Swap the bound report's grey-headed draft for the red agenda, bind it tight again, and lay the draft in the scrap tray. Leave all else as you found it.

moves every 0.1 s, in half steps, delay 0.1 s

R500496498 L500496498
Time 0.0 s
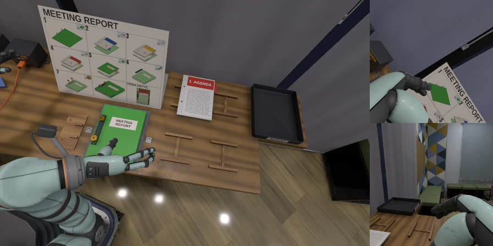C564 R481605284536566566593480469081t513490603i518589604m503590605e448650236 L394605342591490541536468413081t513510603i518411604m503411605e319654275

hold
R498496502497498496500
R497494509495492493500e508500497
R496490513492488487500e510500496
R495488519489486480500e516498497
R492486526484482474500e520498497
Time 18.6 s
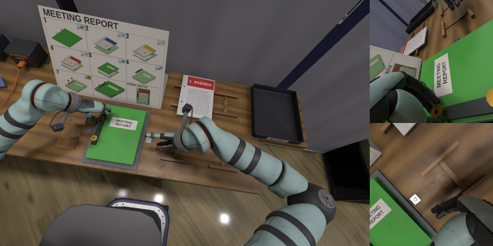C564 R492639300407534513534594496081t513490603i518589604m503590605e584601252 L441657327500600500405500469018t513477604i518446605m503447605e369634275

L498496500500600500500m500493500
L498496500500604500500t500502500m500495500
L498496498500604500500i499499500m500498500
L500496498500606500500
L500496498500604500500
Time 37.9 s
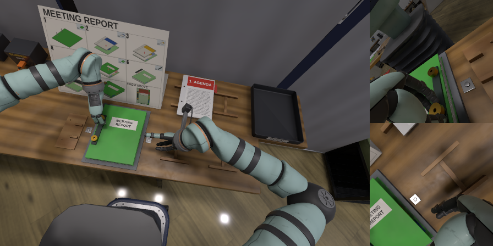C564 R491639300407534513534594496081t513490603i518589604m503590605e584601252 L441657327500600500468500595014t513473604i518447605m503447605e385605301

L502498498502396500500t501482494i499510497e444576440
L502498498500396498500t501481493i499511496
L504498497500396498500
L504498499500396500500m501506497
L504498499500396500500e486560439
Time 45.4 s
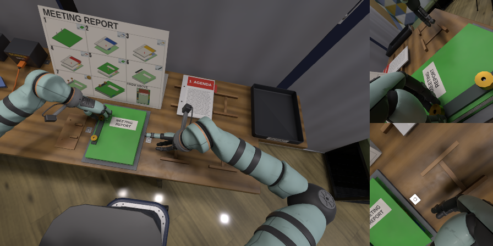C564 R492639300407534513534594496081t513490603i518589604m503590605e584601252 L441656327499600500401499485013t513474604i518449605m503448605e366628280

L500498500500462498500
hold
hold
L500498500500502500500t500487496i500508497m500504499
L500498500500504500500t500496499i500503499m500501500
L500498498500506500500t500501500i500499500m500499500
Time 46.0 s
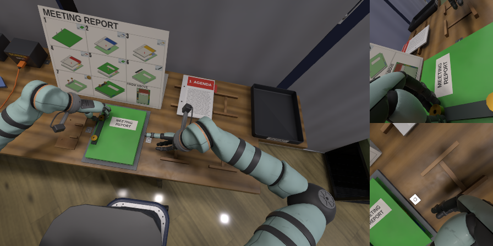C564 R492639300407534513534594496081t513490603i518589604m503590605e584601252 L441656327501600500409501459014t513474604i518449605m503447605e366634274

L500498498500514500500t500501500i499499500m500499500
L500498498500550502500t500502500i499498500m500498500
L500498498500586502500t500502500i500498500m500497500
L498498500500602500500t500504500i500496500m500496500
L498496500500606500500t499504500
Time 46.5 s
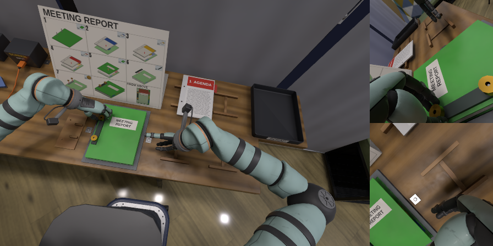C564 R491639300407534513534594496081t513490603i518589604m503590605e584601252 L441657327500600501400500505020t513478604i518446605m503444605e367625283

L500494498500604500500t499502500
L500494498498604500500i500498500
L500496498500604500500m500499500
L500496498500604500500
L500496498500604500500i500499500
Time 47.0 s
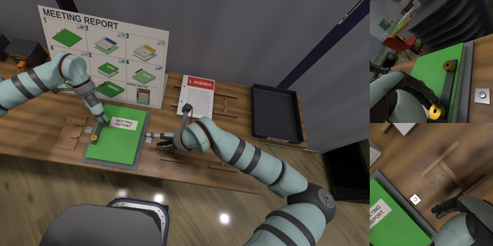C564 R492639300407534513534594496081t513490603i518589604m503590605e584601252 L441657327500600500442500582026t512481604i518442605m503442605e378609297

L500494500502604500500
L500496500502604500500e575446524
L500496498502606500500
L500496498502606500500
L500498498502606500500
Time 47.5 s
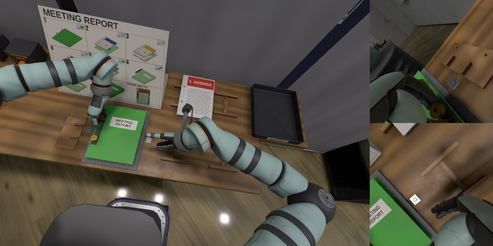C564 R492639300407534513534594496081t513490603i518589604m503590605e584601252 L441656327501600500537500593027t512481604i518441605m503441605e397592306

L500498498500604500500
L500496498500604502500
L499498496500604500500e510466500
L499498496500604500500
L500496498502602500500
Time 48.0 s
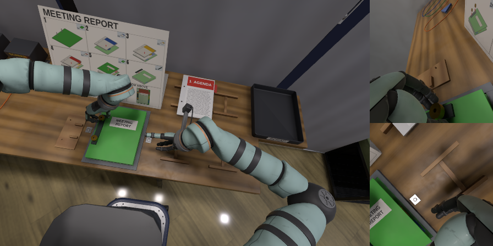C564 R492639300407534513534594496081t513490603i518589604m503590605e584601252 L441656327500600500599500517027t512481604i518441605m503441605e405579307

L500498498502602500500
L498498498500602500500e463474496
L500496498500602500500
L500498498500602498500
L497498496500596498500
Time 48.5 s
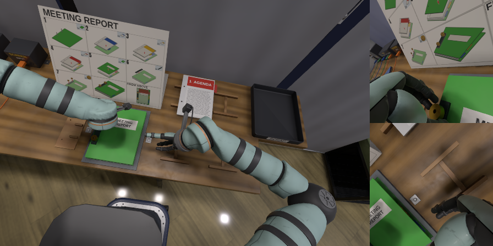C564 R492639300407534513534594496081t513490603i518589604m503590605e584601252 L442656327500600500567500426027t512481604i518441605m503441605e397570306

L497496496500558500500
L497496496500518500500
hold
L500498500
Lt500497500i500503500m501503500
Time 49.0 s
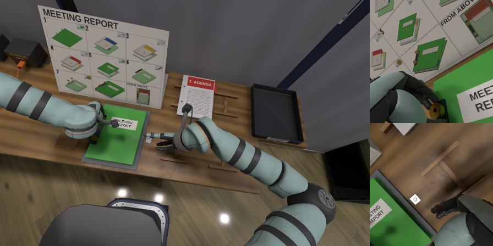C564 R492639300407534513534594496081t513490603i518589604m503590605e584601252 L441656327500600500527500404027t512481604i518441605m503441605e389567304

L498498500500496498500t500495500i500505500m501505500
L498496500500494498500t500495500i500505500m500505500
L500496500500494500500t500495500i500505500m500505500
L500498500500494500500t500496500i500505500m500504500
L500498498500494500500t501494498i500503499m500502499
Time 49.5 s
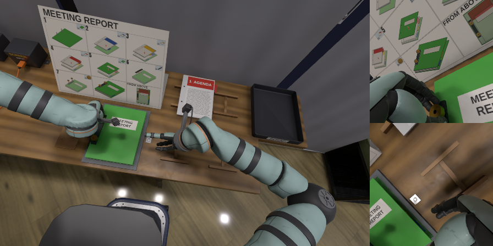C564 R492639300407534513534594496081t513490603i518589604m503590605e584601252 L442656327500600500530500405017t512476605i518446605m503446605e389567304

L500498498500488500500t502487496i500507497m500503498
L498498500500454500500t502482493i499510496m500506497
L498496500500416500500
L498496500500398500500t502482494i499510497m500507498
L500496498500396500500e544536507
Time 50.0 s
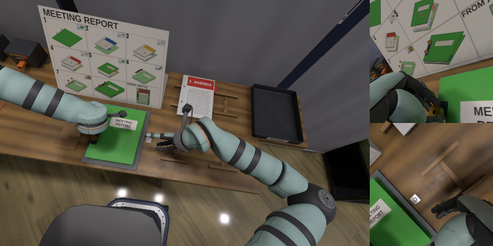C564 R492639300407534513534594496081t513490603i518589604m503590605e584601252 L442656328501600500562499422013t512474604i517449605m503447605e396569305

L498496498500396500500
L498498498500396500500i500511496m501508497
L497498496500396500500
L497496496500398500500
L500498498498398500500
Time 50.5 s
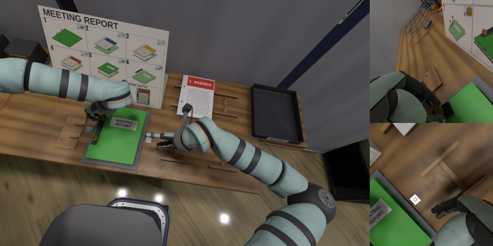C564 R492639300407534513534594496081t513490603i518589604m503590605e584601252 L441656328501600500599499511013t512473604i518449605m503447605e404578307

L500498498500398500500e490550500
L500498498500398500500
L500498498500398498500
L500498498500398498500
L500498498500396500500
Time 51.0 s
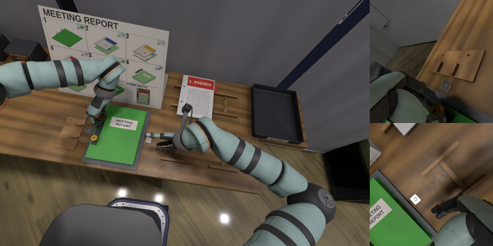C564 R491639300407534513534594496081t513490603i518589604m503590605e584601252 L441656327501600500536500593013t514473604i519448605m503447606e396593305

L502498498500396500500
L502498498502398500500e430570467
L502498498502398500500t499484494
L502498498502396498500
L502498500502396498500
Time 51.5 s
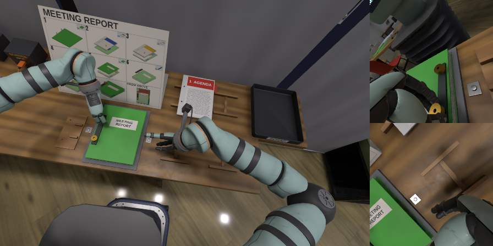C564 R491639300407534513534594496081t513490603i518589604m503590605e584601252 L441656327500600500450500586013t515473604i519448605m503448605e381608298

L502498500500396500500e449570437
L502498500500396500500t498484494
L502498500502396500500
L502498500502396500500e480558440
L502496500502404498500
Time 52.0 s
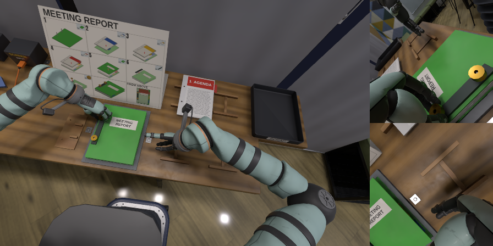C564 R492639300407534513534594496081t513490603i518589604m503590605e584601252 L441656327500600499400500504013t514474604i519449605m503448605e366626281

L502496502500440498500
hold
hold
L500498500502500500500
Lt498482494i499509497
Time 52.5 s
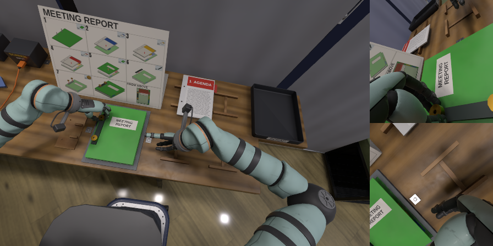C564 R492639300407534513534594496081t513490603i518589604m503590605e584601252 L441656327501600499409500458013t514475604i518450605m504448605e365632274

hold
Lt499479492i499511495m500507496
L500496500t500476490i498514494m500508496
L500494500t500475490m501509496
L500492500
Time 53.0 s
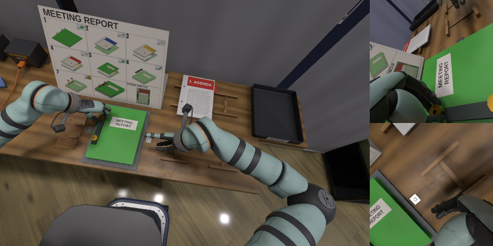C564 R492639300407534513534594496081t513490603i518589604m503590605e584601252 L441656327501600500409501458013t513475604i518450604m503449605e365633274

L500492502
L500494500
hold
L500496500
hold
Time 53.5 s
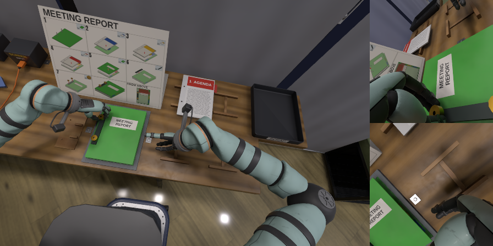C564 R492639300407534513534594496081t513490603i518589604m503590605e584601252 L441656327501600500409501458013t512475604i517450604m504448605e365632274

hold
L500492500
L498488500
L496484503498506500500
L493482505500510500500t501482494i501509497m500507497
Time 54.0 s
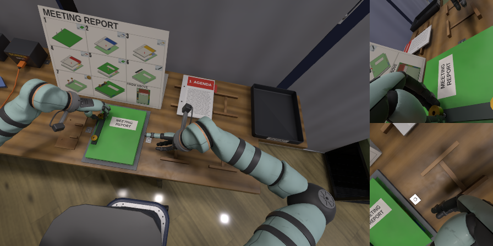C564 R492639300407534513534594496081t513490603i518589604m503590605e584601252 L441655327501600500409501458013t511474604i517450604m504448605e365632275

L482486513500516502500i501508497
L471494521500524502500
L464502530500530500500t503483494
L459510533500530498500t503480493i499509497m500510496
L461520533500522500500t504478491i499511496m500511495
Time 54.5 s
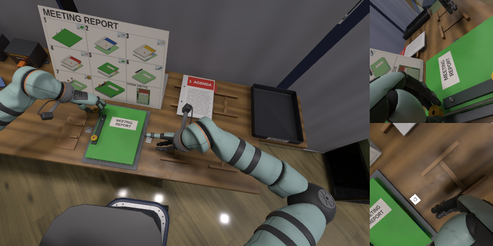C564 R492639300407534513534594496081t513490603i518589604m503590605e584601252 L435653333500600500403500475013t510474604i519450604m504447605e363627278

L464528530500512502500t504475490i498513495
L473530523502506500500
L480530515t504476490
L489526506
L496520501t504483494i500509497m500509496
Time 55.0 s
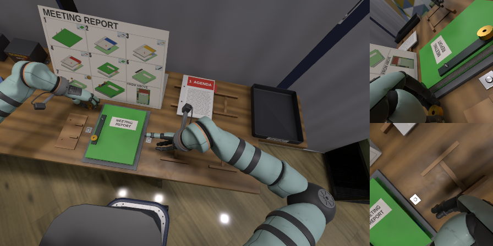C564 R491639300407534513534594496081t513490603i518589604m503590605e584601252 L426662340501600500401501487012t511474604i517450605m504447605e363626279

L500512498i500508497
L500506498
L500502498t502483494
hold
hold
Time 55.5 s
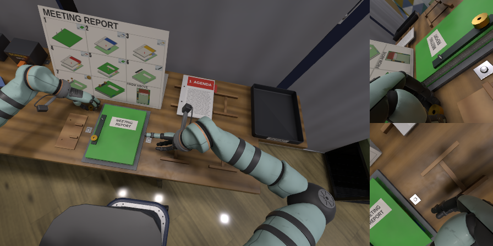C564 R492639300407534513534594496081t513490603i518589604m503590605e584601252 L426665341501600500401501487013t513474604i518449605m503447605e364626279

hold
hold
L504496497
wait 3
Lt500492498i500505499m500504499
L500496498500502500500t500501500i500501500m500501500
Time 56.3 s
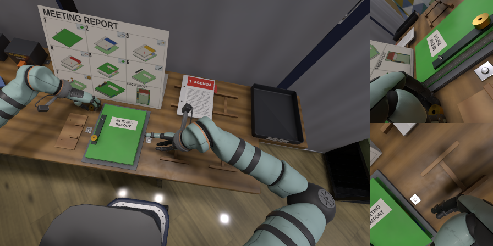C564 R492639300407534513534594496081t513490603i518589604m503590605e584601252 L427665341501600500401501487013t513474604i518449605m503447605e364627279

L500494498500504500500i500499500m500499500
L500490498500504500500t500501500i500498500m500498500
L496478501500504500500t500501500i500497500m500497500
L494466501t500502500i500497500m500497500
L496466501t500507500i500492500m500493500
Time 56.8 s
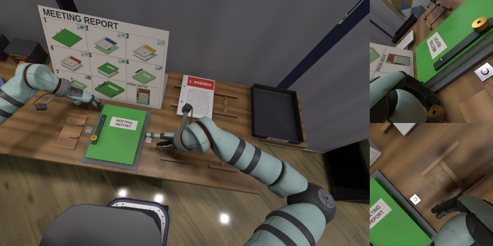C564 R492639300407534513534594496081t513490603i518589604m503590605e584601252 L426663341501600500400501490018t513476604i518446605m503445605e364625280

L496474501t500507500
L498484500i500494500
hold
hold
hold
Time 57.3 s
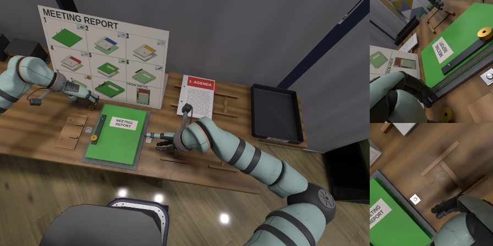C564 R492639300407534513534594496081t513490603i518589604m503590605e584601252 L426658341501600500400501490032t512483604i518438605m503438605e363623281

L500492498500512500500t500499500i500501500
L500486498500530502500
L500480498500552502500
L500474498500570502500
L501470494500584500500
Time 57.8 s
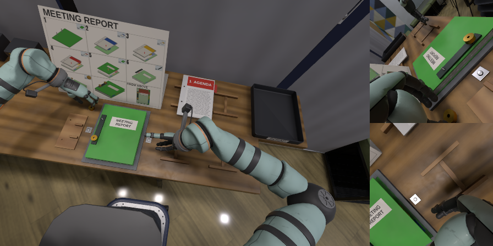C564 R491639300407534513534594496081t513490603i518589604m503590605e584601252 L425654341500600500404500528031t513482604i518439605m503438605e366614289

L502472489500590500500
L505480483500592500500
L508486476500592502500
L510490472500592502500
L511496470500592500500
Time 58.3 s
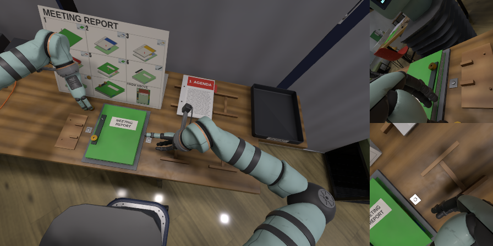C564 R492639300407534513534594496081t513490603i518589604m503590605e584601252 L427650337500600500452500588031t513482604i518439605m503438605e376600299

L511498468500592500500
L513496466500592500500
L511496468500592500500e541464514
L511498468500592500500e536466510
L511498468500592500500e532464509
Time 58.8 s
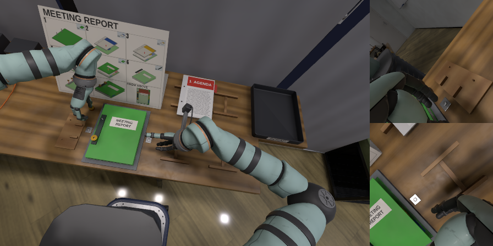C564 R492639300407534513534594496081t513490603i518589604m503590605e584601252 L430650328500600500545500589031t513482604i518439605m503438605e389586305

L511498468500592500500e527464506
L509496468500590500500e523464504
L509496468500592502500e521464503
L509498468500592502500
L511496468498590500500
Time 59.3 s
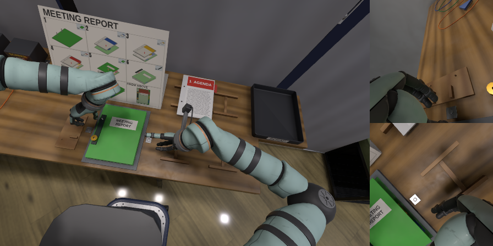C564 R492639300407534513534594496081t513490603i518589604m503590605e584601252 L433650321499600501596500529031t513482604i518439605m503438605e393578306

L509496468498588500500
L509498468500590500500
L509498468500590498500e491476495
L509498468498588500500e487478496
L509498470498586500500
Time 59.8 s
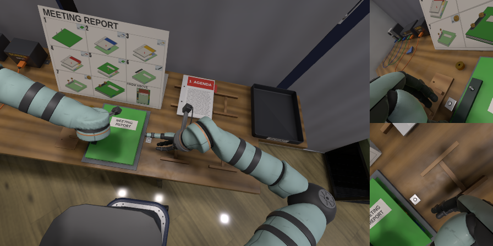C564 R492639300407534513534594496081t513490603i518589604m503590605e584601252 L437650312499600500578501437031t513482604i518439605m503438605e394567305

L508498474500576500500
L507496481500556498500e495470493
L504496485500536498500e499474494
L501496492500518500500
hold
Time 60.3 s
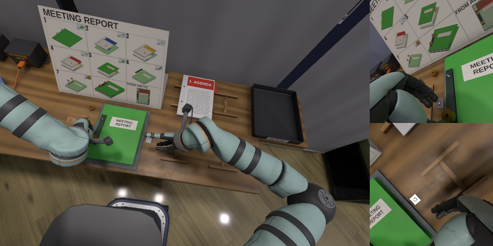C564 R492639300407534513534594496081t513490603i518589604m503590605e584601252 L438650307500600500541500409031t513482604i518439605m503438605e393561304

hold
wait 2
L498498498
L496498499
hold
hold
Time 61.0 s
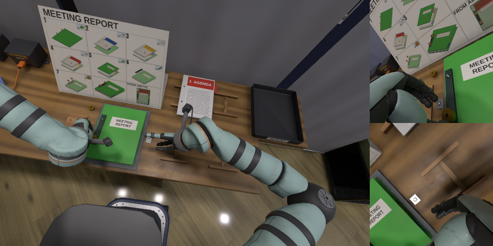C564 R492639300407534513534594496081t513490603i518589604m503590605e584601252 L438650307500600500540500409031t513482604i518439605m503438605e393561303

hold
L500500498t500498500i500502500m500501500
L500506500t501489498i500507499m500504499
L500512500t500497500i500502500m500502500
L500516498t501488497i500508498m500505498
L500518498t500504501i500498500m500500501
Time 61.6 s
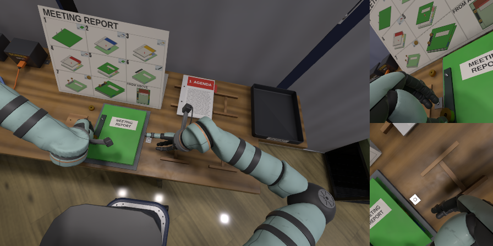C564 R492639300407534513534594496081t513490603i518589604m503590605e584601252 L438652307500600500540500409022t513476603i518443605m503441605e393562304

L502518498
L502514498i500495501m500498501
L500508498
L498502498
hold
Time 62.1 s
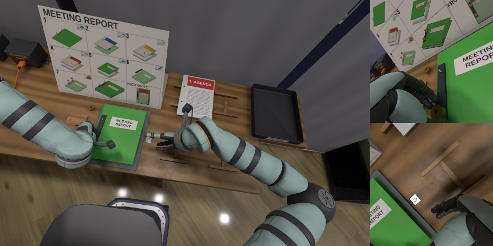C564 R492639300407534513534594496081t513490603i518589604m503590605e584601252 L439656307500600500540500409026t513480604i518441605m503440606e395566305

hold
hold
L498498498500498498500t500495500i500504500m500506500
L498498498500496498500
L500496498500496498500t500495500i500504500m500506500
L500496498500496500500t500496500i500504500m500506500
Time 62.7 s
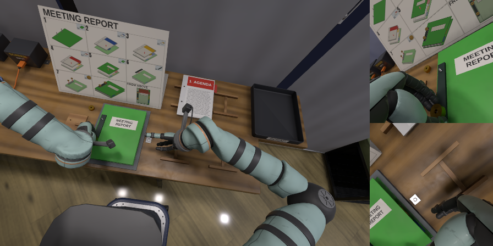C564 R492639300407534513534594496081t513490603i518589604m503590605e584601252 L439657307501600500542499409018t513476605i518444605m503446606e394566305

L498498500500496500500t500501500i500504500m500504500
L500498500500488500500i500503500m500501499
L500498500500452500500t501489497i500505498m500503498
L498498498500416500500t502478492i499510496m501506497
L498498498500400500500t503471488i499514494m501509496
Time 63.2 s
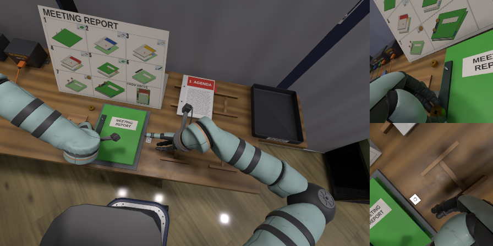C564 R492639300407534513534594496081t513490603i518589604m503590605e584601252 L438657308501600500565499424015t513476604i518448605m503448605e397568305

L498496498500396500500m501510496e507546505
L498496498500396500500t503475490
L498498498500398500500t504476490m500511495
L497498496500398500500
L497498496500398498500
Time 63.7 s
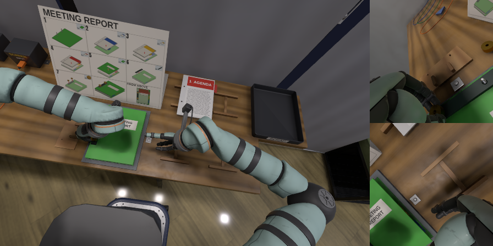C564 R492639300407534513534594496081t513490603i518589604m503590605e584601252 L438657308500600500597500524013t513473604i518449604m503447605e397582307

L498496498500398498500e460560490
L500496498500398500500
L499498496500398500500
L499498496500398500500
L500498498500396500500t501478491i499512495m501510496
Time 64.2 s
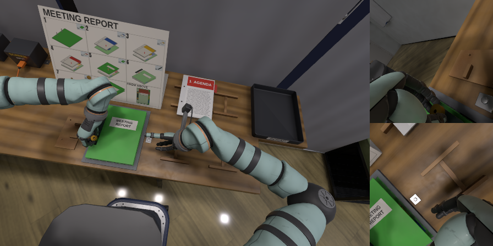C564 R491639300407534513534594496081t513490603i518589604m503590605e584601252 L438657307500600500533500594012t514473604i518448604m503448605e383599302

L500498498500396500500t501480492i499511496m501509496e438576455
L502496498500398500500t501479491i499513495m500510496
L502498498500398500500t501476490i499514495m500511496
L502498498500396500500
L502496498500396500500e458574426
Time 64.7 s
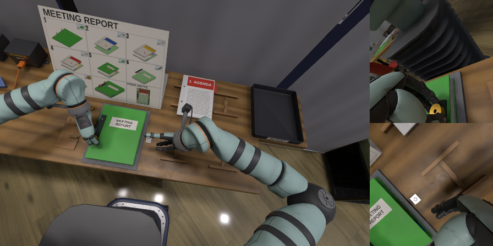C564 R491639300407534513534594496081t513490603i518589604m503590605e584601252 L438657307500600500438500579012t514473604i518448605m503448606e367619286

L502498500500398500500m501511495
L502498500500396500500
L502498500500396500500e487562421
L502498500500396500500
L502498500500396500500
